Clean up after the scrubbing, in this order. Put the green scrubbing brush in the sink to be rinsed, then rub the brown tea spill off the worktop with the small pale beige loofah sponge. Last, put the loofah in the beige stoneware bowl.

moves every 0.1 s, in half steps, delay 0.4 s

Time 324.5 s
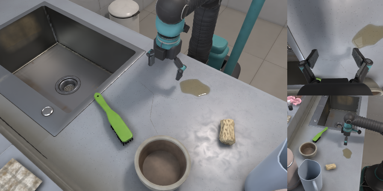C553 R517640381500600500580500441096e563617459

hold
R500494500
R500482500e500482500
R500466500e500464500
R500452500e500456500
R500448500e497458497
R500452500e499458499
R500456500e500458500
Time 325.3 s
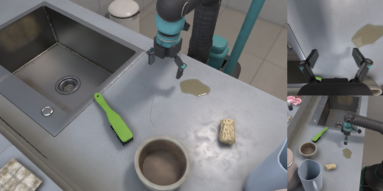C553 R517636381500600500580500441096e562613459

R500460500e500458500
R500470500e501458504
R500484500e503470506
hold
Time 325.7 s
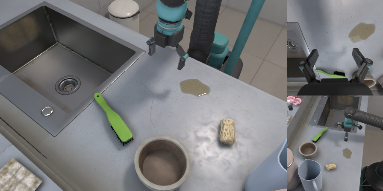C553 R517626381500600500580500441096e562604458

hold
hold
hold
R496500496497496500500
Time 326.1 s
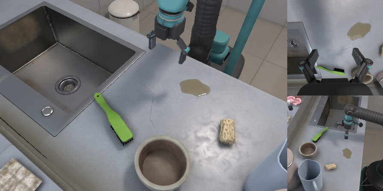C553 R517622381500600500580500441096e563598459

R490502490494490500496
R481502482492482500500
R473502474489476500492
R467504468486470500500
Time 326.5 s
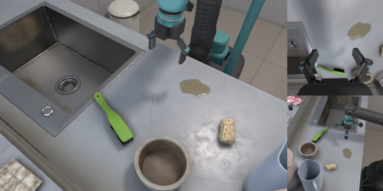C553 R517622381500600499581500441096e563598459

R464506465483468500494
R464504462482466502500
R464506462482466502497
R466504464483466500500
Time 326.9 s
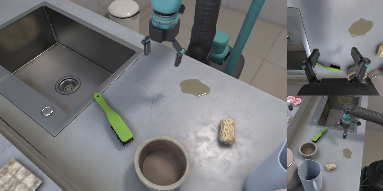C553 R511623375501600491590496456088e560599456

R464504465483466500496
R464506462482466502500
R464504462480466500497
R466504464482466499500
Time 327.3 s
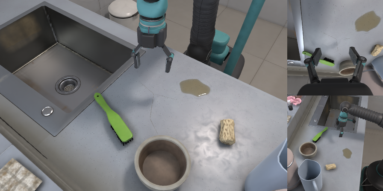C553 R504624368504598479598492481081e555600452

R464504465483466500497
R466504464482466502500
R464504462482466502496
R466506464483466500500
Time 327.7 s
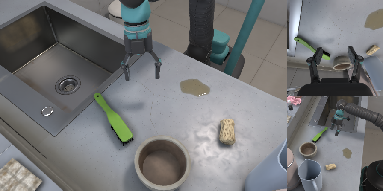C553 R497624361510595470600491504074e551602448

R466506464483466500497
R466506467482466499500
R468508467483468500500
R461514462489478500500
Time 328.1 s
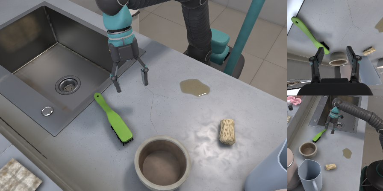C553 R489626352519590461594494533066e540607440

R457516455492488500500
R461518462496494499500
R474514475
R487508487
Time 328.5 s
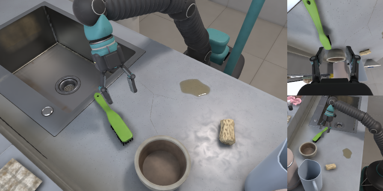C553 R482627346527586457585499552063e532613434

hold
hold
hold
hold
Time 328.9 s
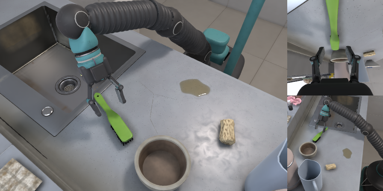C553 R475630339530585456583500555063e521624425

R503506497
R506516491
R510528484
R514536480
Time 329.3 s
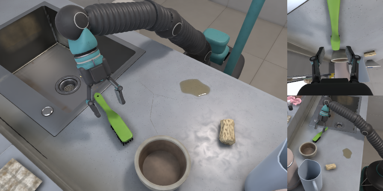C553 R475630339530585456583500555063e520624424

R515540479
R514540480
R510534484
R508520489
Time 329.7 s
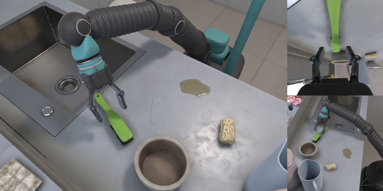C553 R477635336530585456583500555063e522623425

R504508496
hold
hold
R500500500500500500460
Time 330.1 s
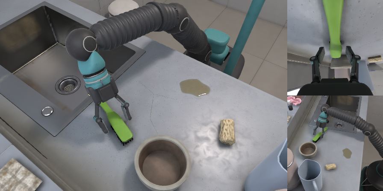C553 R479643332530585456583500555063e526620425

R500500500500500500460
R500500500500500500460
hold
hold
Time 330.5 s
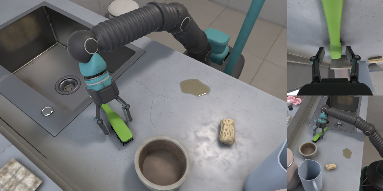C553 R480643332530585456583500555063e526620425

R500500500500500500460
R500500500500500500463
hold
R499498501
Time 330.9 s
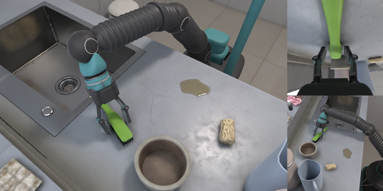C553 R480643332530585456583500555046e526620425

R502490507
R503476514
R507456524
R508444532
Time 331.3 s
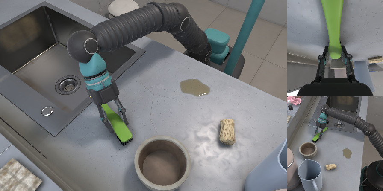C553 R480643332530585456583500555033e526620425

R509450531
R506466520
R503486508
hold
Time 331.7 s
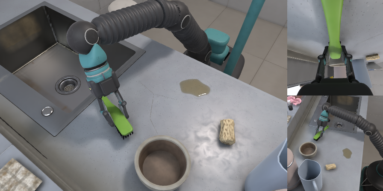C553 R481637336529585456583500555033e527619427

hold
hold
R490498507500504500500
R479498519500506500500
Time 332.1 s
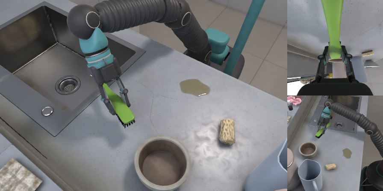C553 R482631340529585456583500555033e527617429

R458496537500512500500
R441496552500520500500
R427494566500524500500
R420496571501526501500
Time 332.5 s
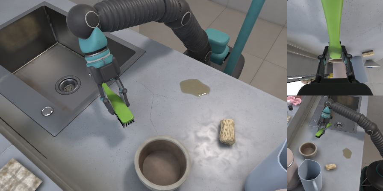C553 R480630340529585455584500554033e527617429

R416498572501526501500
R418498573500528500500
R418504573500530500500
R419516572501530501500
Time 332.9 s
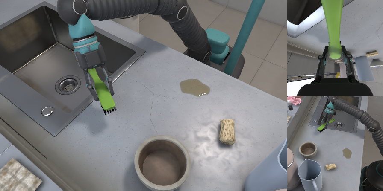C553 R467630352522585451591500541033e525615435

R425538566501530501500
R434556559500528500500
R450578546
R462594533501506501500
